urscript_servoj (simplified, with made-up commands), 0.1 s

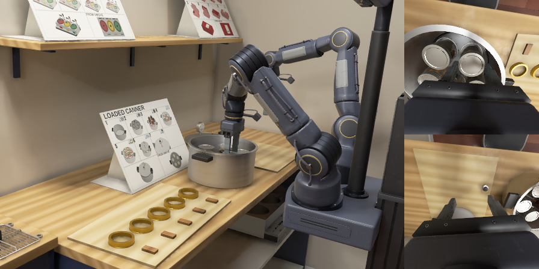R joints -15 13 -29 92 -14 72 -18, 431 -339 232, 0 0 -100, -17 99 0, 76. L joints -6 41 34 99 -42 65 62, 426 21 132, 0 0 -100, -4 100 0, 62. Torso joints 537. Base. Camera -241 1505 613, 46 -85 -25, -87 -49 7
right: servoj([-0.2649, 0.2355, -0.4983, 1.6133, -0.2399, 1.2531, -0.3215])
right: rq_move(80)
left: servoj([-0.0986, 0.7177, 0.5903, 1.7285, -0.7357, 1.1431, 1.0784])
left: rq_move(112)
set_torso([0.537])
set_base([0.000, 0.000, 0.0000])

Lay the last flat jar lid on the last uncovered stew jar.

left: servoj([-0.0984, 0.7288, 0.5804, 1.7369, -0.7466, 1.1231, 1.0841])
left: rq_move(135)
set_base([0.000, 0.000, 0.0002])
